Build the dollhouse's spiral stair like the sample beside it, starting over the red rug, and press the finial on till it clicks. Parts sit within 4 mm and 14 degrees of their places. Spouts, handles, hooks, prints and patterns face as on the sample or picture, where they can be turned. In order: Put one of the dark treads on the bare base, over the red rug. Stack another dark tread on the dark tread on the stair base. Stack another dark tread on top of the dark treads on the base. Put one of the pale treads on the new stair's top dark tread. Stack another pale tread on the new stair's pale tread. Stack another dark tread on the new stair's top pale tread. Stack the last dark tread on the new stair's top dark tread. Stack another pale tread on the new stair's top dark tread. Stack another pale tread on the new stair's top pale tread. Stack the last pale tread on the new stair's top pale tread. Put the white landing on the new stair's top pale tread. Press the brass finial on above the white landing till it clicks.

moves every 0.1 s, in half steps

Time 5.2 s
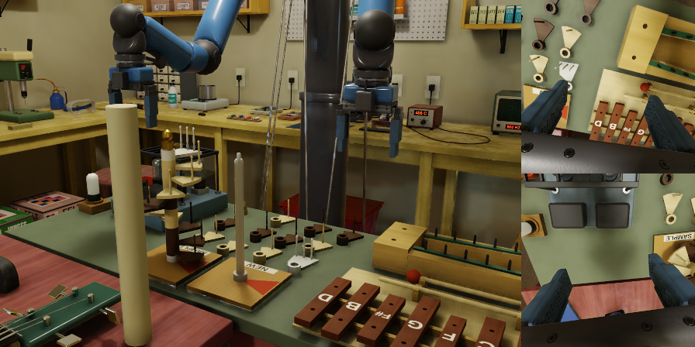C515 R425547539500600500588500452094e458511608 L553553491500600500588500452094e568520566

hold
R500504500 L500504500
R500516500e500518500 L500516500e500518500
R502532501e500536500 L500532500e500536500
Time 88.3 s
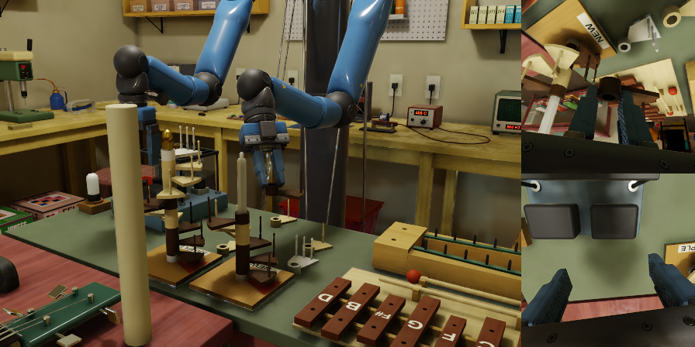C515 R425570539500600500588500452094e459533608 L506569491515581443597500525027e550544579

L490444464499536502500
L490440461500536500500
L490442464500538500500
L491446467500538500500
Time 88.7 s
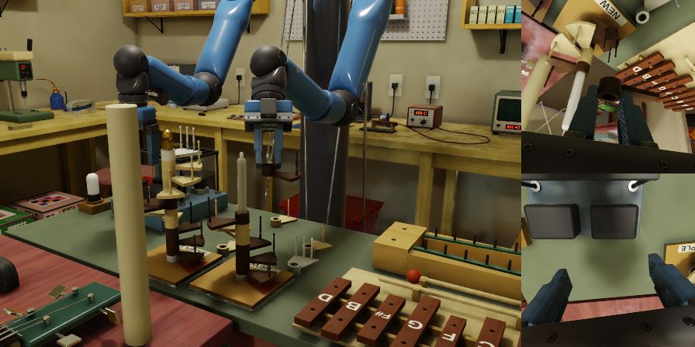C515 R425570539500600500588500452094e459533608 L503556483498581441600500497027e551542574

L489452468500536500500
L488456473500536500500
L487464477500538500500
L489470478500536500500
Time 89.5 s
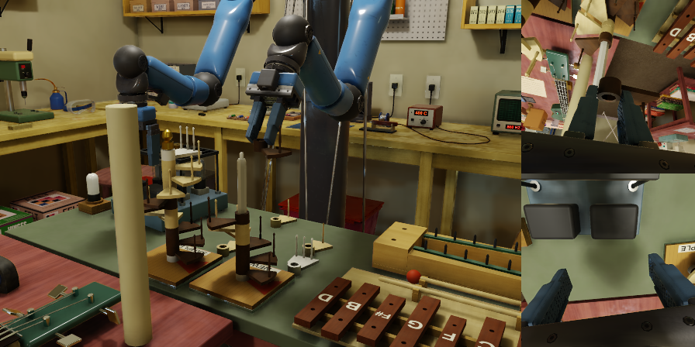C515 R425570539500600500588500452094e459533608 L499543474472581448588500453027e551537563

hold
L498494499497506500500
L495490496497516500500
L492488491500526500500
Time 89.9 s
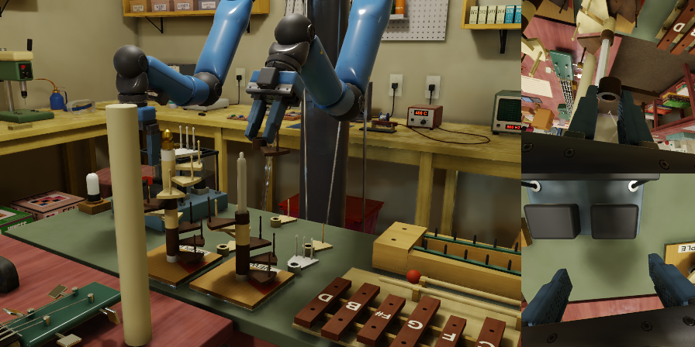C515 R425570539500600500588500452094e459533608 L499542473469580449585500448027e551537563

L490486487502534501500
L489488488500536500500
L489488491500536500500
L489490491500536500500
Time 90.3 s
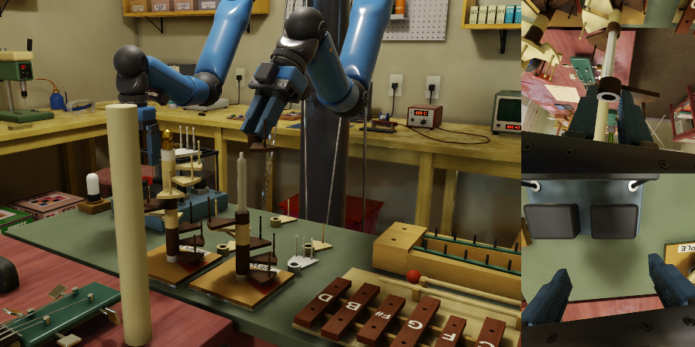C515 R425570538500600500588500452094e459533608 L496540471457580459568500427027e552533557

L491490493500534500500
L491494495500530500500
L492496497500526500500
L495496496500522500500
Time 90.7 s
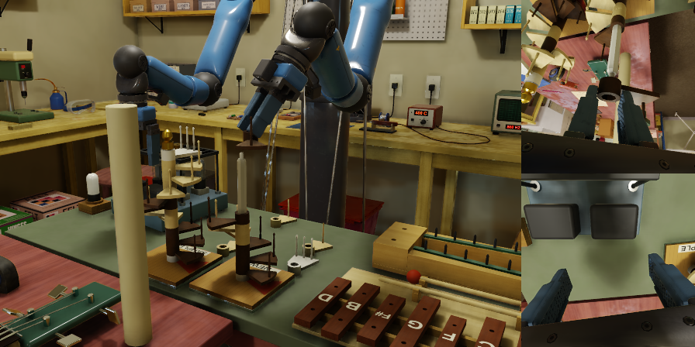C515 R425570539500600500588500452094e459533608 L494538469448580471549500413027e553529551

L495496496500520500500
L494498498500520500500
L494498498500522500500
L496498499500522500500
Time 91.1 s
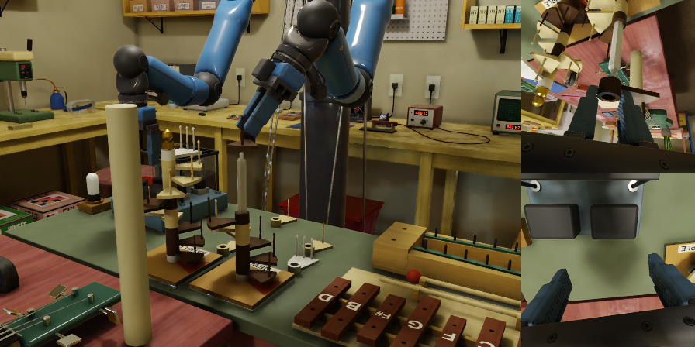C515 R425570539500600500588500452094e459533608 L493538469444581480534500406027e553526547

L495498496500520500500
L495500496500520500500
L497500498500520500500
L496500499500522500500
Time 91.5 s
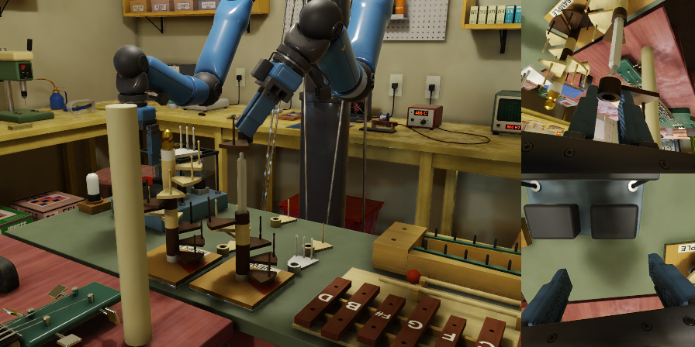C515 R425570539500600500588500452094e459533608 L492538468442581489519500402027e553522543

L496500499500522500500
L496502499500520500500
L496502499500518500500
L497502500500514500500
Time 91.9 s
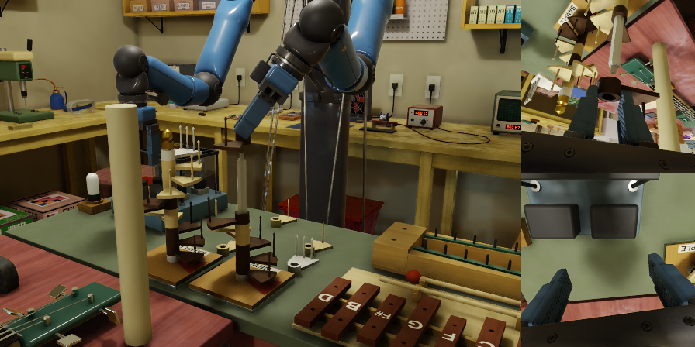C515 R425570539500600500588500452094e459533608 L491539468441580497504500400027e552517539

L498502499500512500500
L498504499500510500500
L500504500500508500500
L500506500500508500500
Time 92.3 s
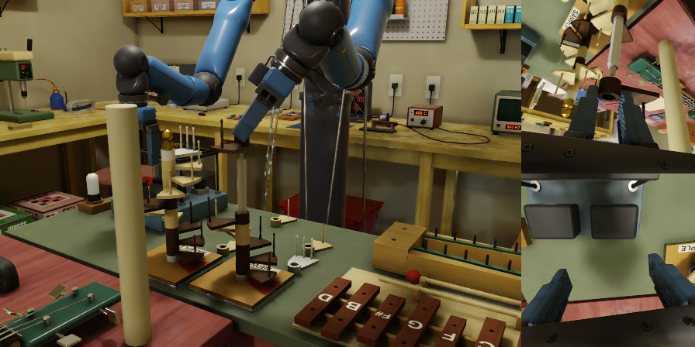C515 R425570539500600500588500452094e459533608 L490540467441580503495500400027e552515537

L498508499500508500500
L499506502
hold
L500500500
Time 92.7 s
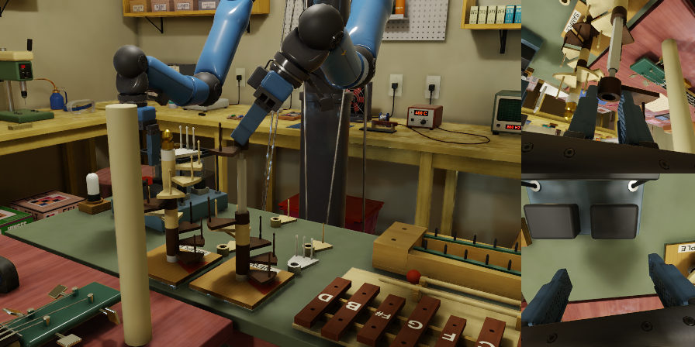C515 R425570538500600500588500452094e459533608 L490541467441580505491500400027e552514537

L500500500
hold
L500508500
L500516500
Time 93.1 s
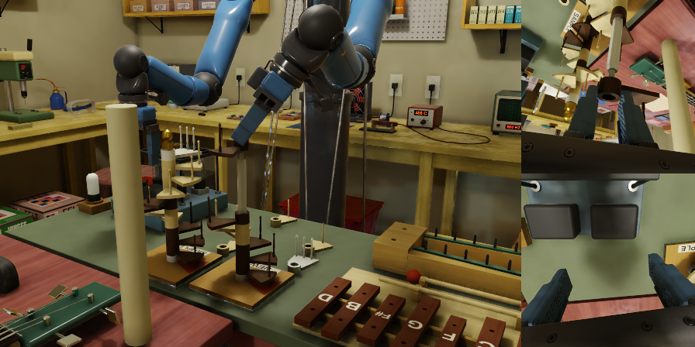C515 R425570539500600500588500452094e459533608 L490541467441580505491500400027e551514537

L500520500
L501518498
L502516501
L502512501
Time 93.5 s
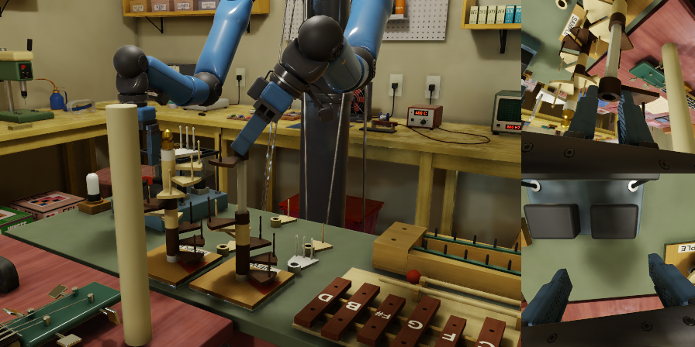C515 R425570539500600500588500452094e459533608 L490546467441580506491500400027e552515537

hold
hold
hold
hold
L500520500
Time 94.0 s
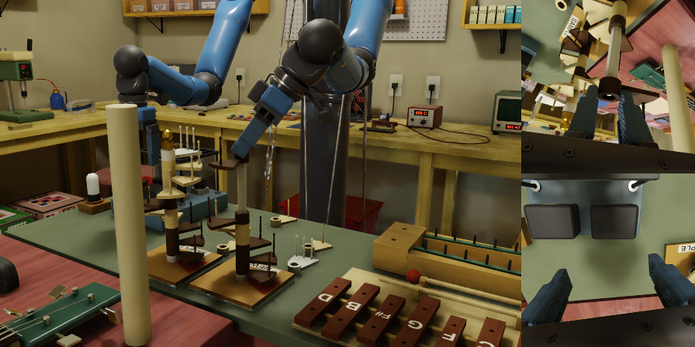C515 R425570539500600500588500452094e459533608 L490547467441580505491500400027e552515538

L500544500
L500560500
L500568500
L500570500
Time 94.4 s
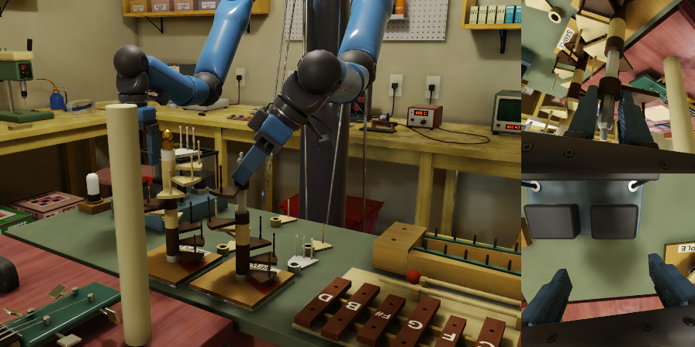C515 R425570539500600500588500452094e459533608 L490561467441580506491500400027e552516539

L500566500
L502548501
L502530501498500499515
L502514501
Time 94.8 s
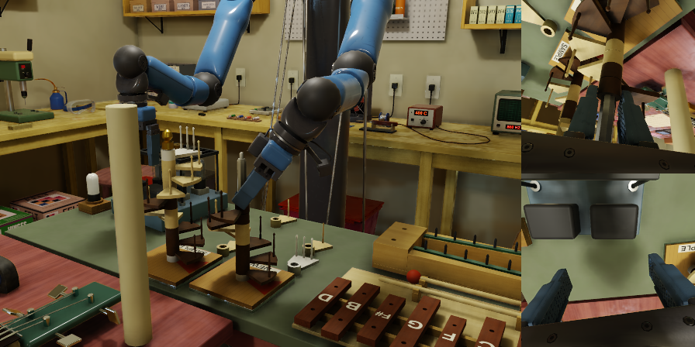C515 R425570539500600500588500452094e459533608 L490571467441581505491500400027e552517539

L499504502
hold
hold
hold
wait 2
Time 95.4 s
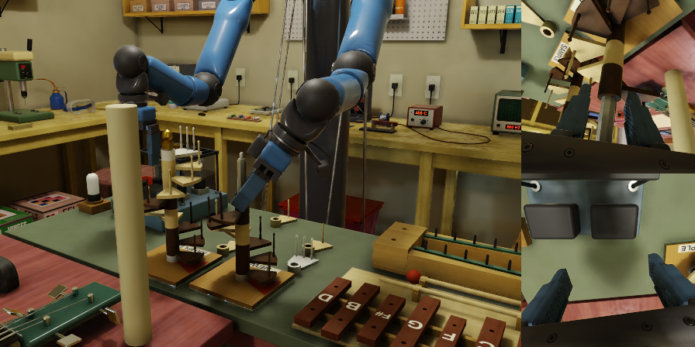C515 R425570539500600500588500452094e459533608 L490571467441581505491500400042e552517539

L524490499500496500500
L544480496500490500500
L547470499500480500500
L536462506500470500500
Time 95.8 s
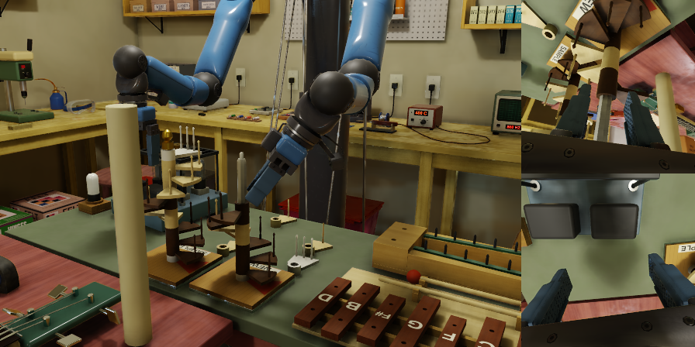C515 R425570538500600500588500452094e459533608 L497567467441581500499500400042e556523543

L523466513500464500500
L509474517500462500500
L500482523500462500500
L500492528502464501500
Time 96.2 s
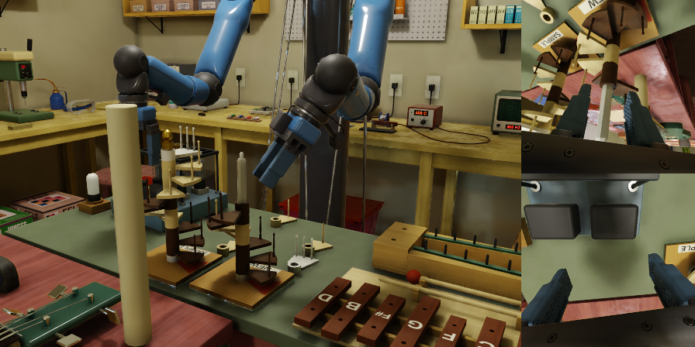C515 R425570539500600500588500452094e459533608 L500561470444581483528499404042e559533554

L500504536500464503500
L501514544500464500500
L500522554500464500500
L500530558500464500500
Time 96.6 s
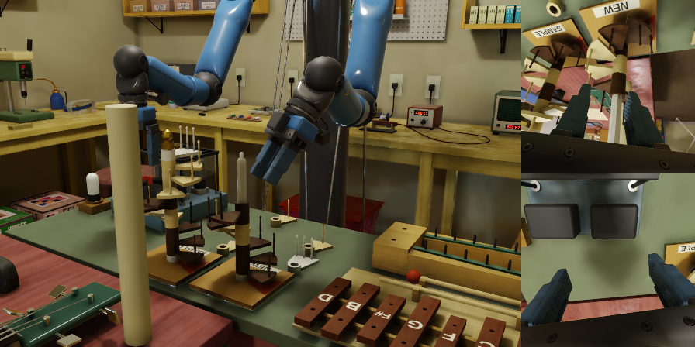C515 R425570538500600500588500452094e458533608 L501564480450581468554500416042e560542568

L499532563500462500500
L501528567500462500500
L501522567500464500500
L503514564500464500500
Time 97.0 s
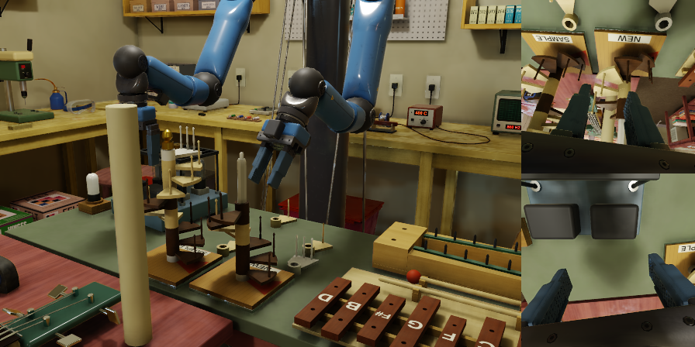C515 R425570539500600500588500452094e458533608 L500570495461581455576500434042e564549585

L503508561500464500500
L502506558500464500500
L502508555500462500500
L502512555502462501500
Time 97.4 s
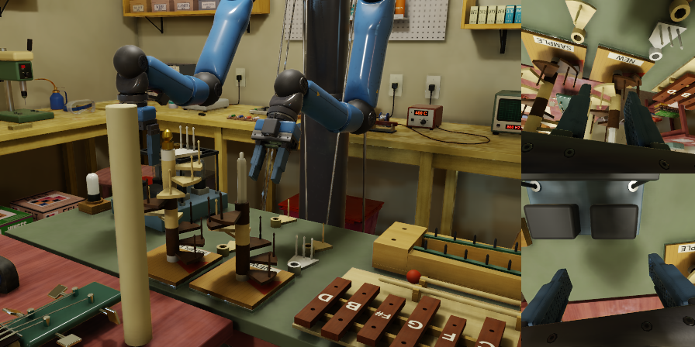C515 R425570539500600500588500452094e459533608 L501572508476580446591499459042e567551595

L502514555502464501500
L504516557500464500500
L505518555500462500500
L505522555500462500500
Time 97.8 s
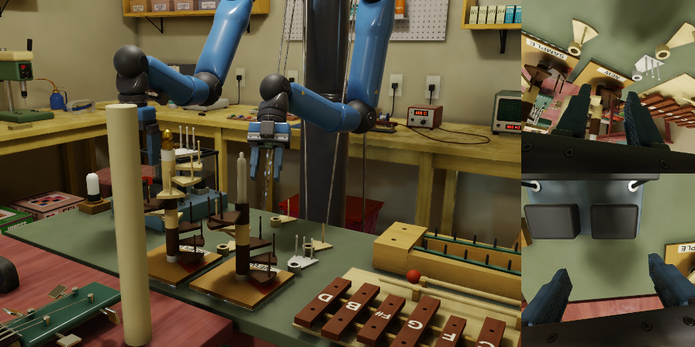C515 R425570539500600500588500452094e459533608 L502575520492580441599500486042e568552600

L504524557500464500500
L504524557502464501500
L505526555502464501500
L505528555501462498500
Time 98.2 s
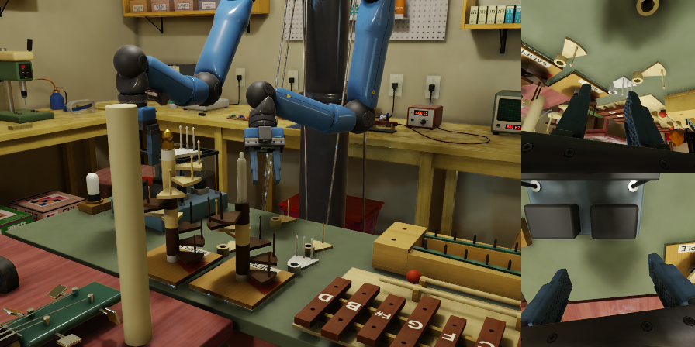C515 R425570539500600500588500452094e459533608 L503580531506580441599500511042e568552602

L505532555501462498500
L503532554500464500500
L507536552500464500500
L508540547502464501500
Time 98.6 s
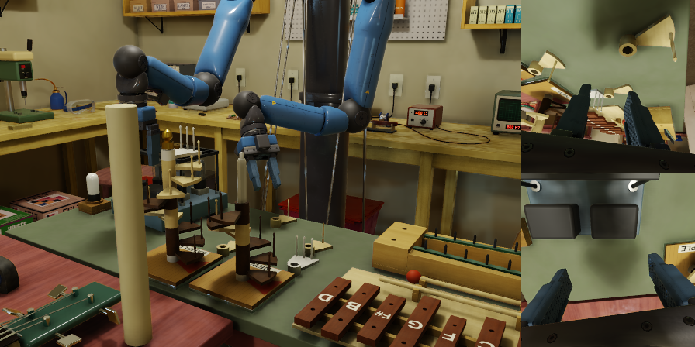C515 R425570539500600500588500452094e459533608 L504588545525580446591500542042e564551602

L509542533502472501500
L509538517502482501500
L507522508
L503506502500498500500
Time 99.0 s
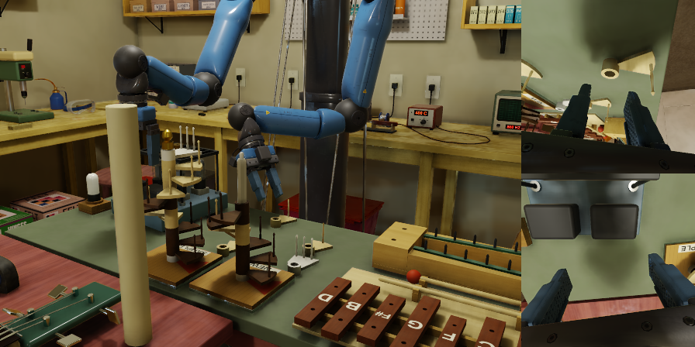C515 R425570539500600500588500452094e459533608 L506596550533580450583500555042e563551602

hold
hold
L503516492
L508534483
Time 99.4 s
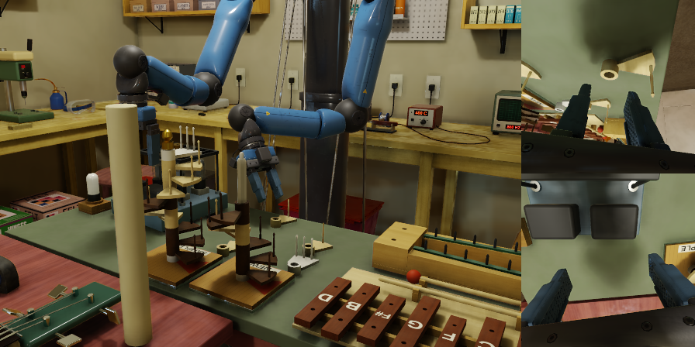C515 R425570539500600500588500452094e459533608 L506597549533580450583500555042e563551602

L515544478
L515546478
L512538484
L509524489
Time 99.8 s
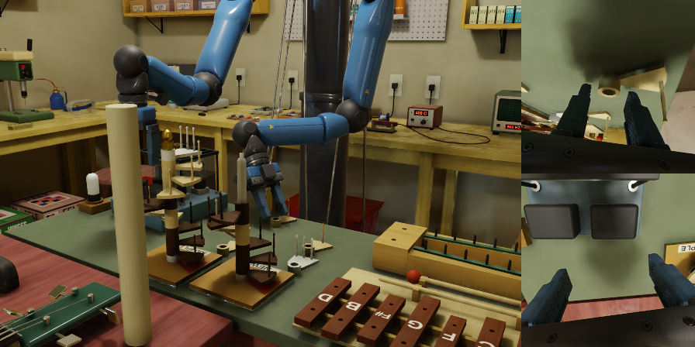C515 R425570539500600500588500452094e459533608 L509607545533580450583500555042e564551602

L504510495
hold
hold
L500500500500500500477
hold
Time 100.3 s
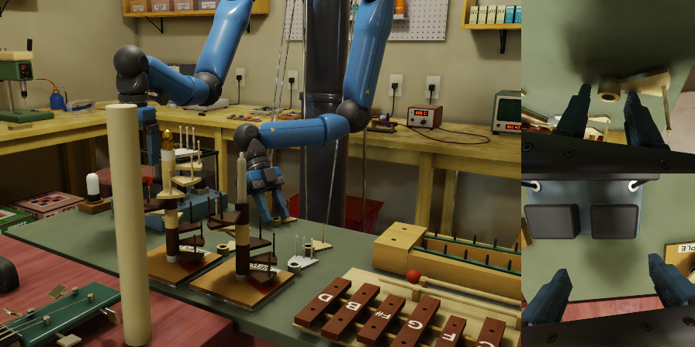C515 R425570539500600500588500452094e459533608 L510608544533580450583500555042e564551602

hold
hold
hold
hold
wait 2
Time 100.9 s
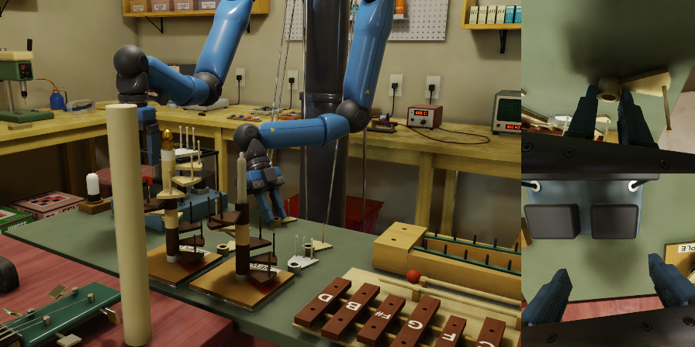C515 R425570539500600500588500452094e459533608 L510608544533580450583500555027e564551602

L498474496500504500500
L497448490500508500500
L495432478500518500500
L490428464500530500500
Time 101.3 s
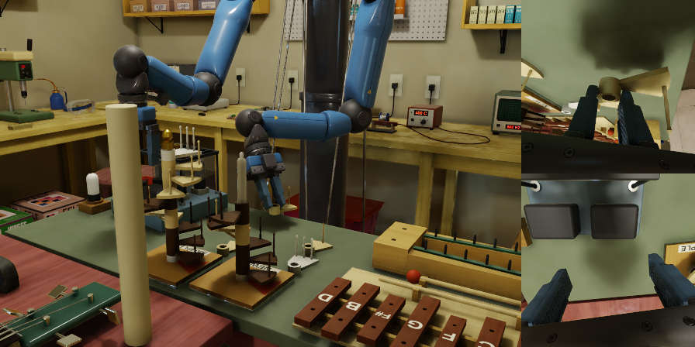C515 R425570539500600500588500452094e459533608 L508597540527581447589500546027e566551602

L488436457500536500500
L489448456498536499500
L489454456498538499500
L486460456500538500500
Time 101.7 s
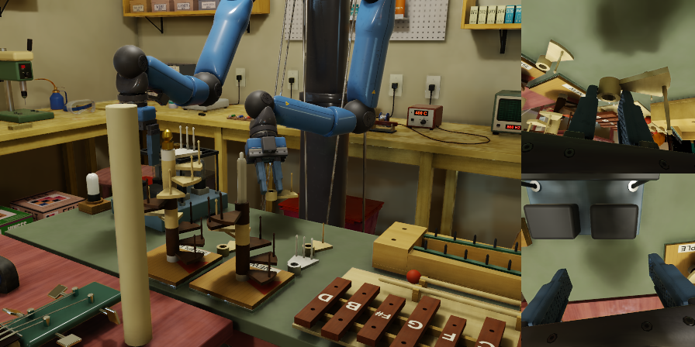C515 R425570539500600500588500452094e459533608 L506585530511581442598500518027e568552602

L486462456500536500500
L488462457500536500500
L489462456500538500500
L489462456499538502500
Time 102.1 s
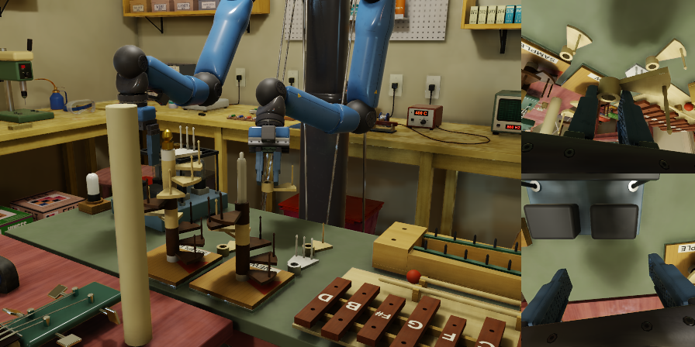C515 R425570539500600500588500452094e459533608 L503577520494581441599500490027e568552600

L489460456499538502500
L489456456498536499500
L489452456498536499500
L489446456500538500500
